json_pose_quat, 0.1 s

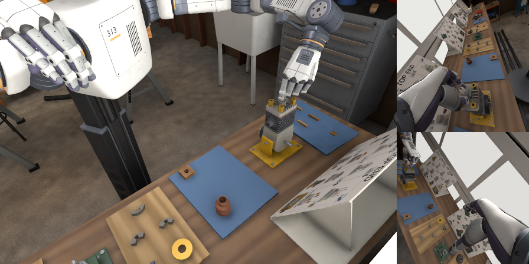R 292 -344 495, 0 0 -100, 100 0 0, 96, tips 15 -12 123, 21 106 124, 4 106 125, -13 107 122, -28 104 102. L 589 73 231, -21 1 -98, 8 100 0, 7, tips 16 -31 124, 16 -61 125, 7 -44 64, -10 -42 57, -21 -41 52. Base. Camera 659 -577 668, -37 65 -67, 91 41 -10
{"right": {"position": [0.292, -0.344, 0.495], "rotation": [0.001, 0.708, 0.707, 0.000], "gripper": 0.096, "thumb": [0.015, -0.012, 0.123], "index": [0.021, 0.106, 0.124], "middle": [0.004, 0.106, 0.125], "ring": [-0.013, 0.107, 0.122], "little": [-0.028, 0.104, 0.102]}, "left": {"position": [0.589, 0.073, 0.231], "rotation": [0.105, -0.040, -0.994, -0.002], "gripper": 0.007, "thumb": [0.016, -0.031, 0.124], "index": [0.016, -0.061, 0.125], "middle": [0.007, -0.044, 0.064], "ring": [-0.010, -0.042, 0.057], "little": [-0.021, -0.041, 0.052]}, "base": [0.000, 0.000, 0.000]}

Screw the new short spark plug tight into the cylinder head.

{"right": {"rotation": [0.001, 0.707, 0.707, 0.000]}, "left": {"position": [0.589, 0.072, 0.230], "rotation": [0.103, -0.265, -0.958, -0.028], "gripper": 0.000, "thumb": [0.015, -0.040, 0.121], "index": [0.017, -0.052, 0.122], "middle": [0.007, -0.044, 0.063], "little": [-0.021, -0.041, 0.051]}}
